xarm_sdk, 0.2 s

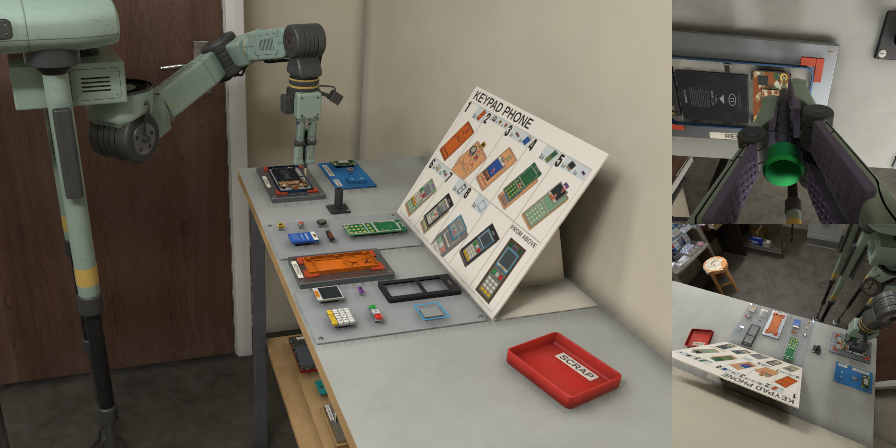R 576 -153 936, 0 0 -100, -9 -100 0, 6. Base. Camera 32 -1436 1420, 40 81 -42, 90 -43 3
arm.set_servo_cartesian([575.6, -153.5, 935.8, -180.0, 0.1, -5.2])
arm.set_gripper_position(40)
base.move(0.0, 0.0, 0.0)

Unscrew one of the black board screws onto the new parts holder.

arm.set_servo_cartesian([576.7, -150.4, 935.9, -179.9, 0.2, -35.0])
arm.set_gripper_position(3)
base.move(-0.2, 0.0, 0.0)
